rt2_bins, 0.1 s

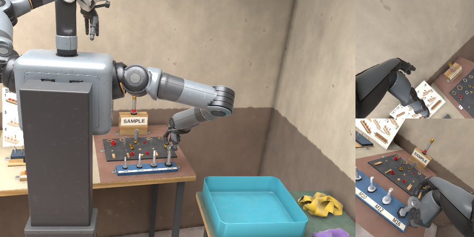R 412 -401 104, -2 11 -99, 96 27 1, 18, tips 17 22 108, 26 69 109, 6 45 66, -13 41 58. L 609 -21 575, 0 0 -100, -100 0 0, 96, tips 17 13 122, 29 -106 123, 6 -107 125, -18 -107 121. Camera -1084 -203 875, 92 -13 -38, -11 -99 9

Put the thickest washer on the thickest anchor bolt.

0 128 128 123 136 130 128 247 128 128 128 128 128 128 128 128 128 128 128 128 128 128 128 128 128 128 0 128 128 128 128 128 128 128 128 128 128 128 128
